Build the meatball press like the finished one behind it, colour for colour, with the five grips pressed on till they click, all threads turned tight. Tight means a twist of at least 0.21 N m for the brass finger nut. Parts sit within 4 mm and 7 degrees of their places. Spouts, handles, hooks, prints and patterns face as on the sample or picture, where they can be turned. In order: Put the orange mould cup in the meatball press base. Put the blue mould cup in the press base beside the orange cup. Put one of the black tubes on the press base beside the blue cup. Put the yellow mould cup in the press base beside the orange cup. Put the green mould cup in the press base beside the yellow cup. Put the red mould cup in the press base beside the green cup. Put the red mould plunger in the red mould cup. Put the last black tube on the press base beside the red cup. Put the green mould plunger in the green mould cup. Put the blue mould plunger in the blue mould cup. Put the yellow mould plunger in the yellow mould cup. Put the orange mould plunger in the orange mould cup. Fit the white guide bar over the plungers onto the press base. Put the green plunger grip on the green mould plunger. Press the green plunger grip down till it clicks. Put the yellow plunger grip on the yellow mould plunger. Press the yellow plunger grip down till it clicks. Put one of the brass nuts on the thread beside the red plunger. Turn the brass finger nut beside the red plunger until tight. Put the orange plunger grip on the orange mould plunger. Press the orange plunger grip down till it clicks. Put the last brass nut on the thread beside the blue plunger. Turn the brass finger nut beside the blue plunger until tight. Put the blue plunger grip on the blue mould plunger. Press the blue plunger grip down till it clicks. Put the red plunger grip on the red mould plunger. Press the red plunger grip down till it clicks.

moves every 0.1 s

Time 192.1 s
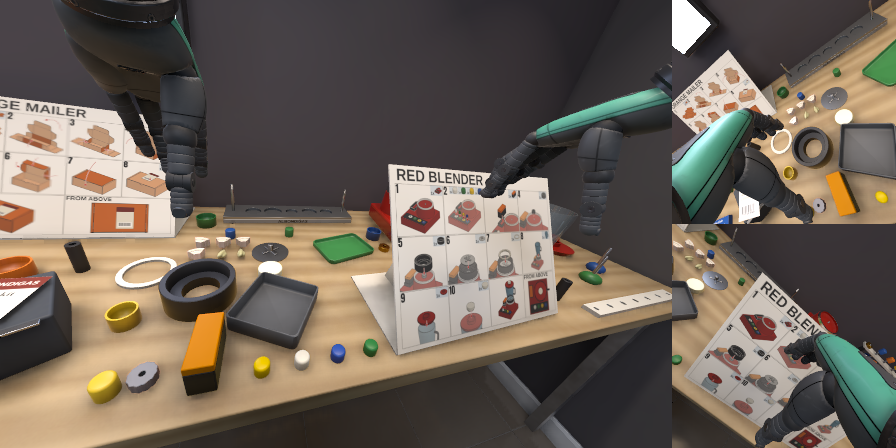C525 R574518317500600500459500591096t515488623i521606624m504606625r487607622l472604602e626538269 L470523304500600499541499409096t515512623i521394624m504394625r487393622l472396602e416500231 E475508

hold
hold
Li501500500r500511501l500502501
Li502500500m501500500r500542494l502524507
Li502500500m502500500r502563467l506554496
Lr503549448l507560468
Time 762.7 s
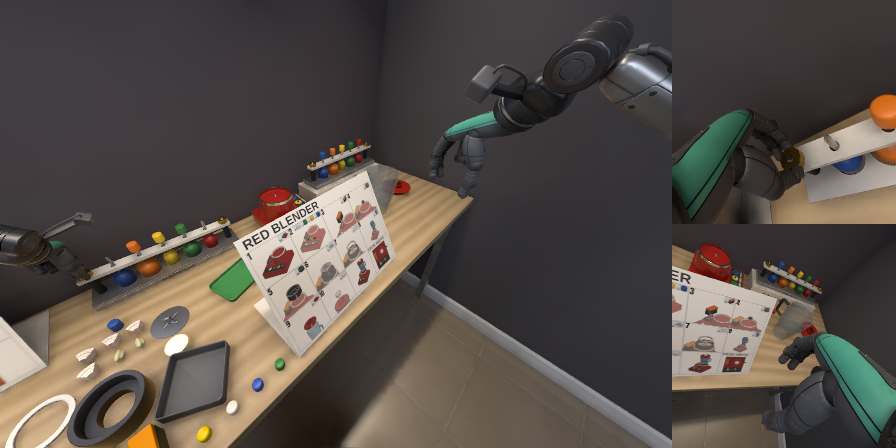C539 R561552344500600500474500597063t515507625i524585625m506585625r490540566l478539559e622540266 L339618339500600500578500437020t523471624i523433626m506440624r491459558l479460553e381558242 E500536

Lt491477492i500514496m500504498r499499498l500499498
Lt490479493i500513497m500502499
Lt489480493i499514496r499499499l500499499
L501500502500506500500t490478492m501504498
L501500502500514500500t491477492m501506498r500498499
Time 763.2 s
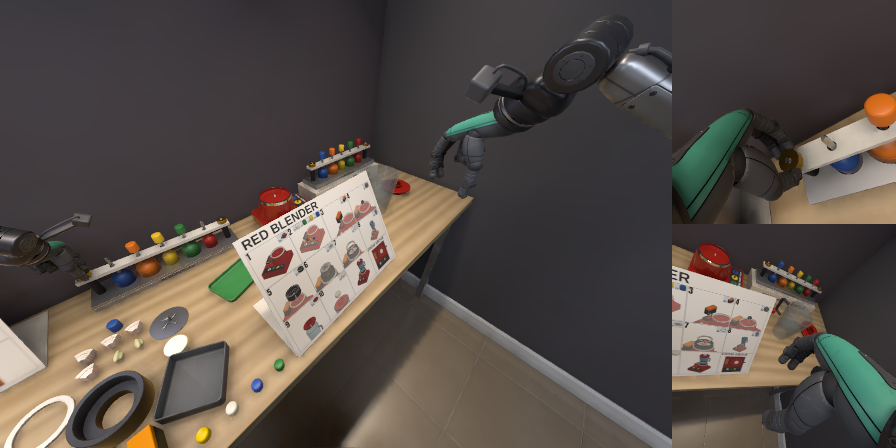C539 R561553344500600500474500597063t515507625i524585625m506585625r490540566l478539559e622540266 L339618339499600500574500433021t520472624i524435626m504438624r490458556l478458551e381557242 E500536

L500500501500516500500t491476491m502507497
L501500502t491474490i498515495m502508497
hold
Lt490473490m501507497
L502500503500502499500t489473490
hold
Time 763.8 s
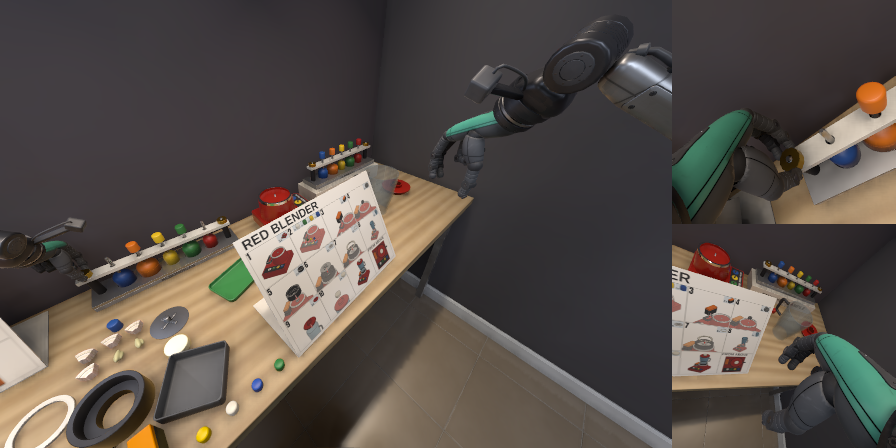C539 R561553344500600500474500597063t515507625i524585625m506585625r490540566l478539559e622540266 L339618339500600499567500425021t520472624i525434626m505438624r490457556l478458551e380556241 E500536

Lt488475490i497515495
L501500502501503500500
L502500502501510500500i497514495m502506497
L502500502500517500500
L502500503500515499500
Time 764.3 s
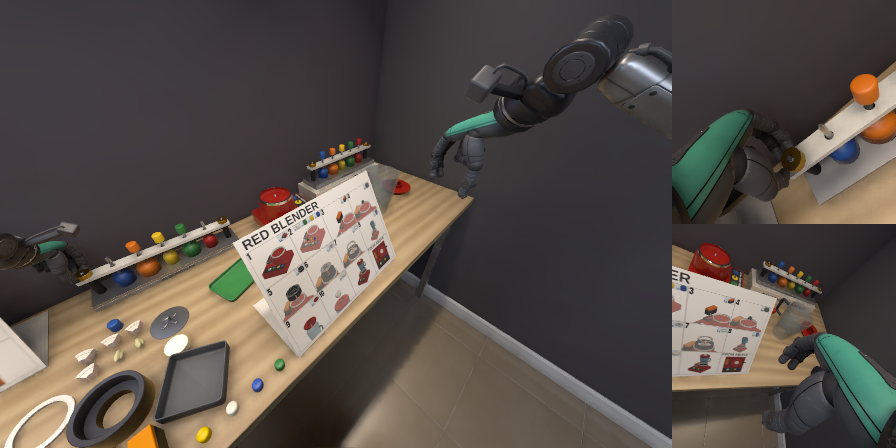C539 R561552344500600500474500597063t515507625i524585625m506585625r490540566l478539559e622540266 L339618339499600500556500417009t503461620i524435625m506440623r490457556l478458551e381555240 E500536

Lt511480493m500508496
Lt515486496i498514496m499508497
Lt515487497
Lt514488497i498513497m500506498
L506498502t513495500i498510498m500502500
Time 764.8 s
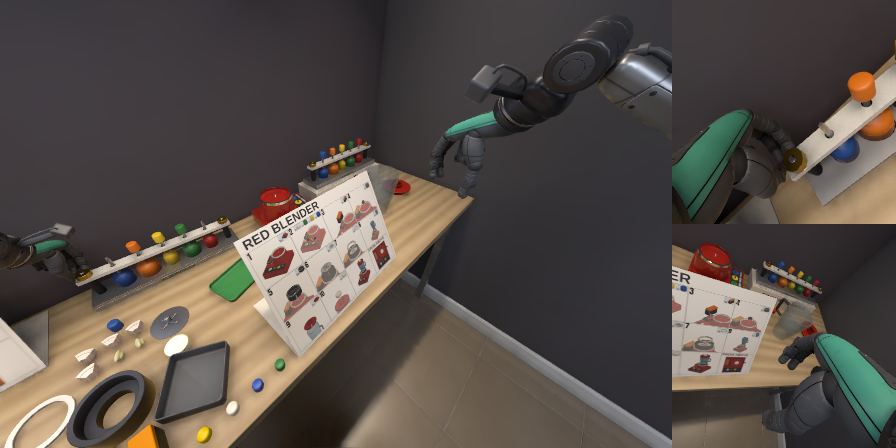C539 R561552344500600500474500597063t515507625i524585625m506585625r490540566l478539559e622540266 L339618339499600500553500415005t504459620i525435626m506443623r490457556l478458551e381555240 E500536

L506495502t512499501i498508498m500499500
L506492502t511502502i498506498m500498501
L506488502t511503502i498505498m500497500
L505491501t508504502i499503499m500497501r500501501l500500501
L504494501t507503501r500501502l501501502
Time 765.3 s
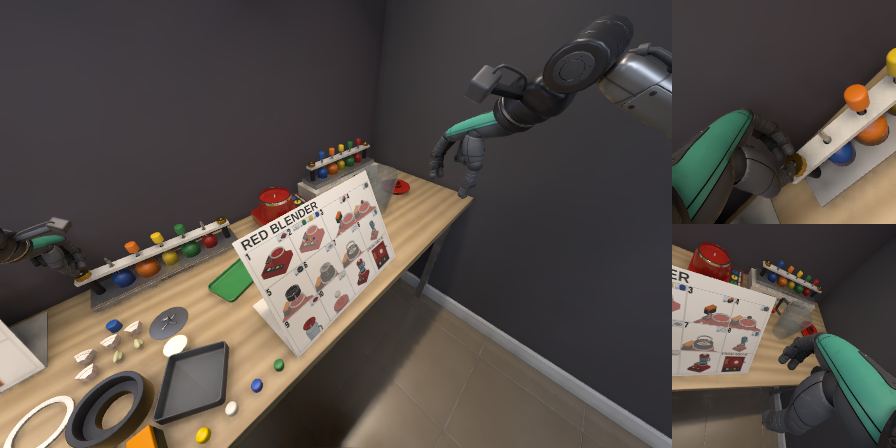C539 R561553344500600500474500597063t515507625i524585625m506585625r490540566l478539559e622540266 L340614339500600500553500415010t514464623i523440624m506439624r490457557l478458552e379554239 E500536

Lt501505502i501498501m500498502r500503510l501503508
L499500499r500502509
hold
hold
hold
Lt500502500i500497500m500498500
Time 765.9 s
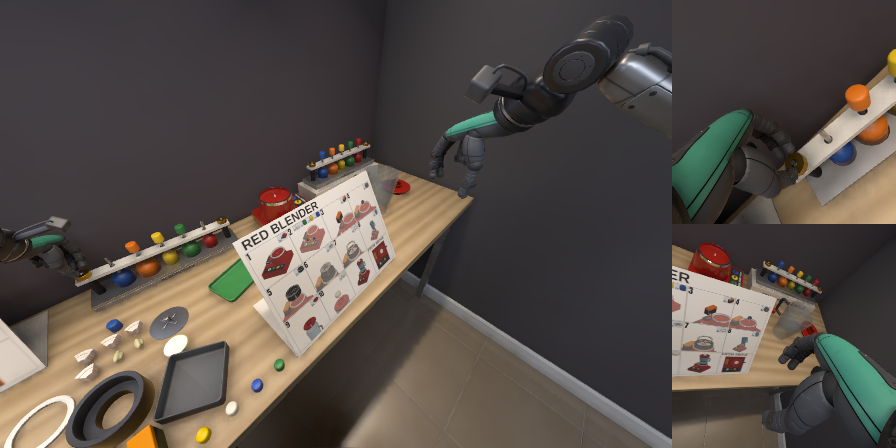C539 R561553344500600500474500597063t515507625i524585625m506585625r490540566l478539559e622540266 L340614339500600500553500415016t515469624i524438625m506437626r490460566l479461559e380554239 E500536

Lt500508500i500492500m500492500
Lt500510500i500490500m500490500
hold
hold
hold
hold
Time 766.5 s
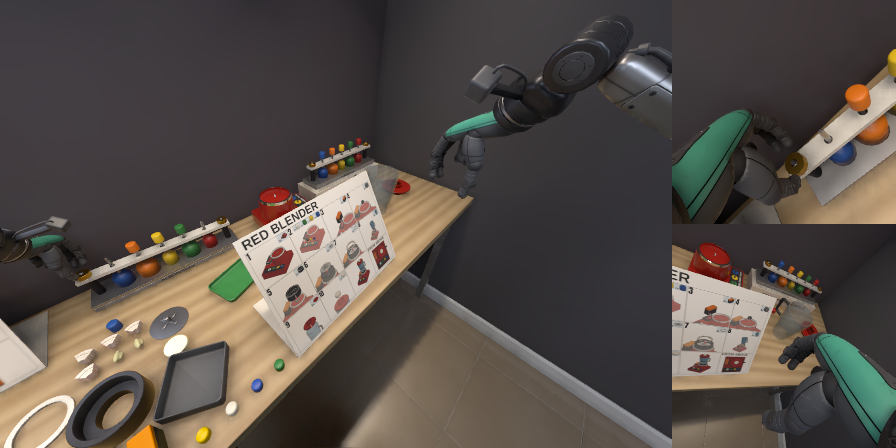C539 R561553344500600500474500597063t515507625i524585625m506585625r490540566l478539559e622540266 L340614339500600500553500415037t514479624i524427625m506427626r490460566l479461559e380554239 E500536

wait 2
L500501500
L500504500
L500508500
L500509500
L500508500
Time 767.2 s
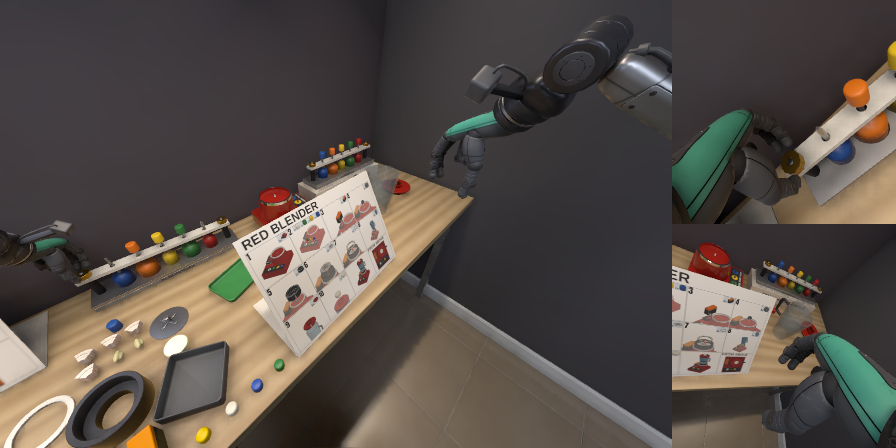C539 R561553344500600500474500597063t515507625i524585625m506585625r490540566l478539559e622540266 L340617339500600500553500415037t514479624i524427625m506427626r490460566l479461559e380555240 E500536

hold
hold
L500500500
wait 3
L500500500500497500500
L500500500500484500500
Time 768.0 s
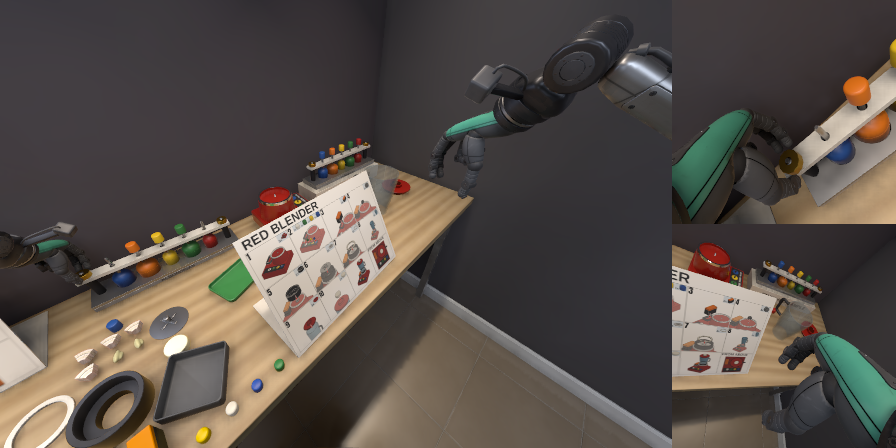C539 R561553344500600500474500597063t515507625i524585625m506585625r490540566l478539559e622540266 L340618339500600500556500417037t514479624i524427625m506427626r490460566l479461559e380556240 E500536

L501500500500468500500
L501499500500459500500e505508513
L500499500500459500500
L500499500500473500500
L500500500500488500500
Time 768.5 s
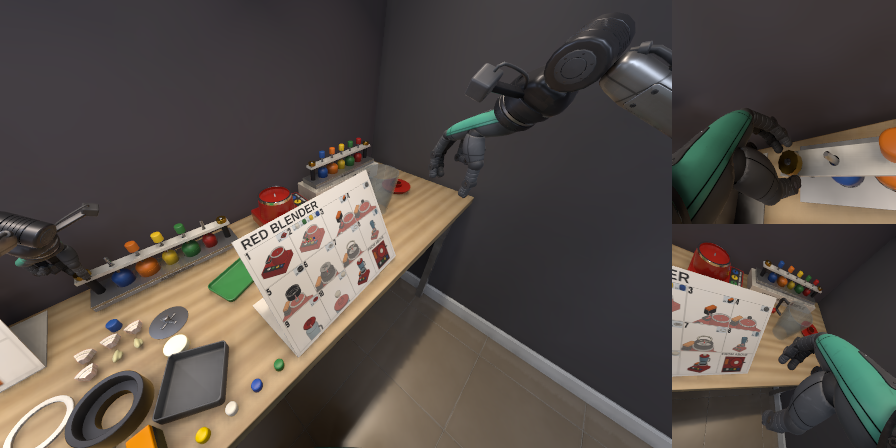C539 R561552344500600500474500597063t515507625i524585625m506585625r490540566l478539559e622540266 L340618339500600500591500458037t514479624i524427625m506427626r490460566l479461559e383559246 E500536

hold
Lt501496500i500503500m500504499
Lt501494500i500508500m500506499
Lt500494500i500505500
Lt500495500i500505500m500505500
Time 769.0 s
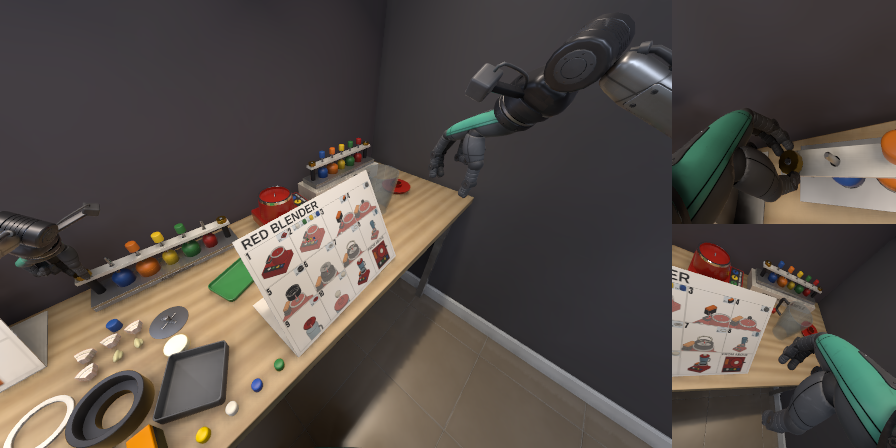C539 R561552344500600500474500597063t515507625i524585625m506585625r490540566l478539559e622540266 L340618339500600500591500460027t515475625i524433625m506433625r490460566l479461559e383560246 E500536

Lt500501500i500504500m500504501
Lt500499500i500501500m500501501
Lt502482495i499507498m500506497r500500499l500499499
Lt504466487i497515495m500513493r500500497l500499498
L500500500500503500500t505457479i497521492m499518491l501500497
L500499500500515500500r500500497l501499497
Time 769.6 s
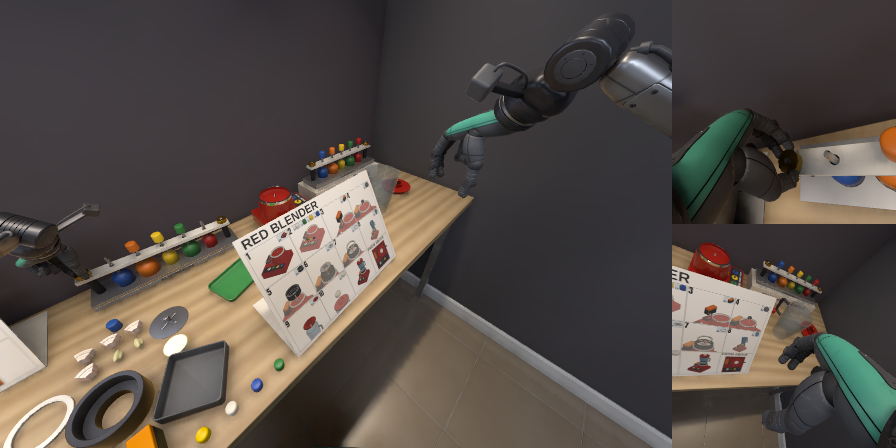C539 R561552344500600500474500597063t515507625i524585625m506585625r490540566l478539559e622540266 L340618339500600500590500457021t515471624i524435625m505436624r490460563l479461557e383560246 E500536

L500499500500528500500t505458479i497522491m500518491r500500497
L499500500500536500500t504461482i496521492m501517492r500500497l500500498
L499500501501536500500t501465484i495520493m501515493r500500497l500500498
L500499502501524500500t495469487i496517494m501512495l500500498
Lt490473490i497516495m502508496r500499497l500499498
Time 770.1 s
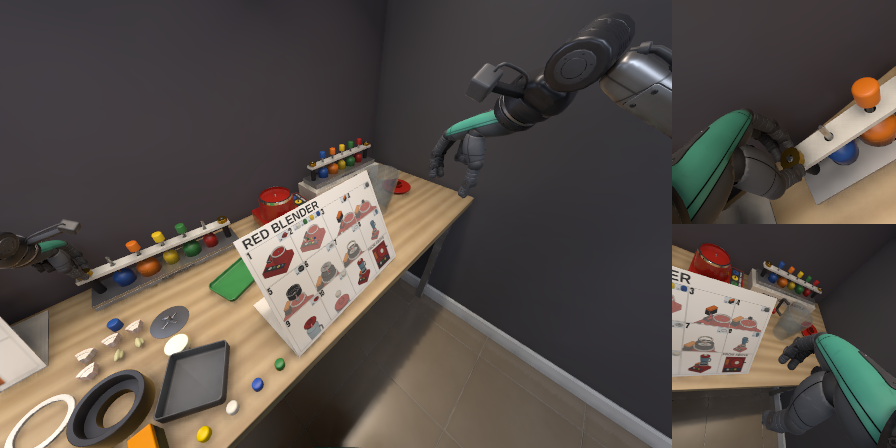C539 R561552344500600500474500597063t515507625i524585625m506585625r490540566l478539559e622540266 L339618339500600500561500421018t525470624i524434626m504440624r490460559l479460553e380555240 E500536

L502499503500503500500t487477492i498514496m502505498l500499498
Lt485479493i498512496m502503498
Lt484481494i498511497m502502499r500499499l500499499
Lt485482494i498512497m502501499
L503500503501498500500t486480493m502502499r499499499
